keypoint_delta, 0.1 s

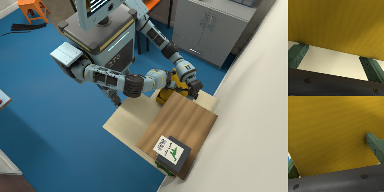R 160 1070 602, 29 96 1, 84 -25 -48, 110. L 299 1120 538, 0 100 -2, 48 2 88, 96. Base. Camera 1936, -3 89 46, 100 3 0

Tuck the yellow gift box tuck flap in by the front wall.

R501502498501498501494504504 L500500500500500500501500500 B500500500
